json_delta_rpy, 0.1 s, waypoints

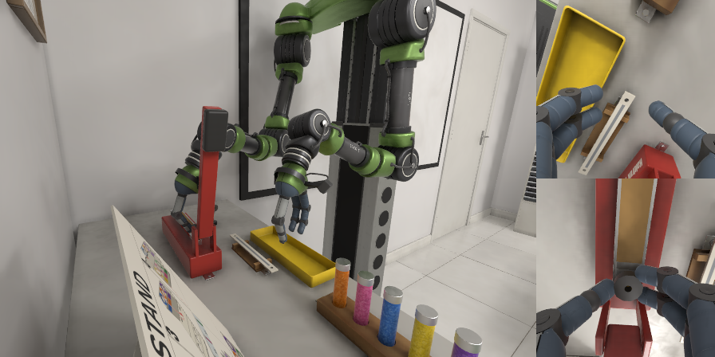R 577 50 906, -1 0 -100, -98 -19 1, 17, tips 0 -17 144, 12 17 146, -12 17 146. L 422 236 928, -1 0 -100, 92 39 0, 42, tips 0 30 146, 12 -29 147, -12 -29 147. Base. Camera 764 662 1176, -53 -81 -23, -84 54 2

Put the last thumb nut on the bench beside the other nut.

{"right": {"position": {"x": -20.6, "y": -18.1, "z": 16.2}, "rotation": {"roll": 0.3, "pitch": -0.1, "yaw": 1.7}, "grip": 0.02, "thumb": {"thumb_x": 0.0, "thumb_y": 11.9, "thumb_z": -4.9}, "index": {"index_x": 0.0, "index_y": -9.1, "index_z": -3.3}, "middle": {"middle_x": 0.0, "middle_y": -10.5, "middle_z": -3.3}}, "left": {"position": {"x": -0.2, "y": 0.5, "z": 0.0}, "rotation": {"roll": -0.3, "pitch": -0.3, "yaw": 0.7}, "thumb": {"thumb_x": 0.0, "thumb_y": 0.3, "thumb_z": 0.0}, "index": {"index_x": 0.0, "index_y": -0.8, "index_z": 0.5}, "middle": {"middle_x": 0.0, "middle_y": -0.8, "middle_z": 0.5}}, "base": {"forward": 0.2, "left": 0.1, "turn_left": 0.0}}
